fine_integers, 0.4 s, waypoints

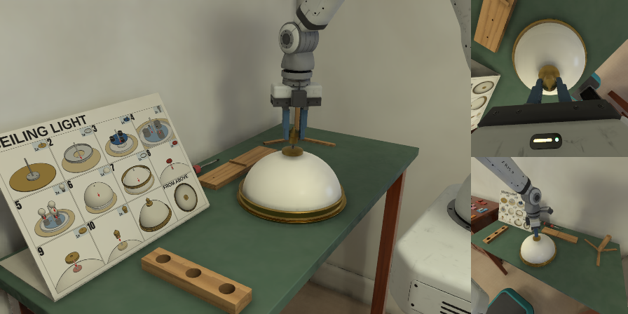R 523 -88 170, 0 1 -100, -71 -70 -1, 27. Base. Camera -10 744 497, 61 -70 -37, -76 -65 -1
52338,-8803,17031,-28930,12057,-9,2692,0,0,0

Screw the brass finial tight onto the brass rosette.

52374,-8795,16211,-28939,12060,-51,16,-50,0,0
